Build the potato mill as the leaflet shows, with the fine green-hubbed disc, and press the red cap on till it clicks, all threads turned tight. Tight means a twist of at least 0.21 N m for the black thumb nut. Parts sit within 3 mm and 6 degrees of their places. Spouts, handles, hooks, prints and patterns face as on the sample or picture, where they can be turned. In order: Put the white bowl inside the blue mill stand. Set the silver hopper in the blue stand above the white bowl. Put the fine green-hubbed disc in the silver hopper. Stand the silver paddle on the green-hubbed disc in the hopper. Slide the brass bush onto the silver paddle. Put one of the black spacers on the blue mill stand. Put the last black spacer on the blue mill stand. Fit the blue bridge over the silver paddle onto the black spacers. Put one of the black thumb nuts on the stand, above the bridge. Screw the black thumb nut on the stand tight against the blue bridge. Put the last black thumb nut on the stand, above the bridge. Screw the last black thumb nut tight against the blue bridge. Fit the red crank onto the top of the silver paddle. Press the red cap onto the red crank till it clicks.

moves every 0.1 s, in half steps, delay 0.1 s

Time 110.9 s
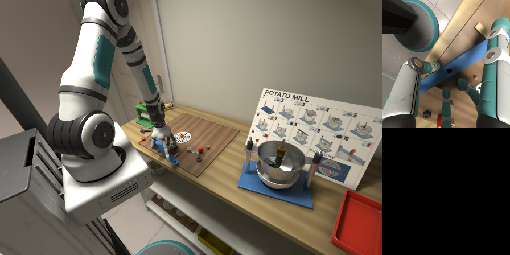C533 R451649429500600500582500557052t500466647i610465632m520527647r480528647l388464630e443490396

hold
hold
hold
R498504498
R498512498
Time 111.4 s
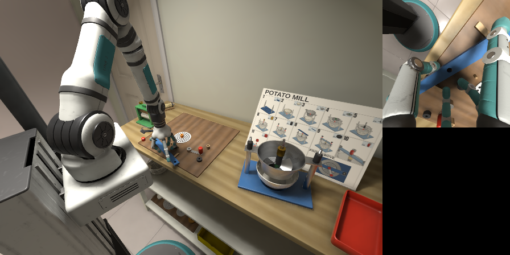C533 R451649429500600500582500557052t500466647i610465632m520527647r480528647l388464630e443490396

R498518498
R498522498
R500518498
R500512496
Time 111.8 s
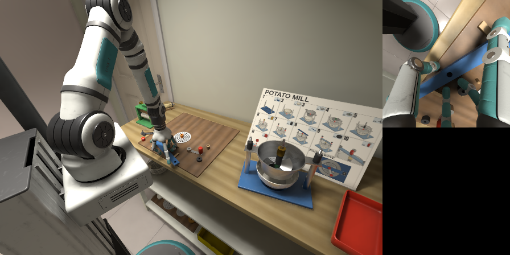C533 R451654429500600500582500557052t500466647i610465632m520527647r480528647l388464630e444493399

hold
R500500498
Rt500502500i502499497m499499500r501498500
Rt500505500m497496500r503495500
Rt500508500m495493500r505493500
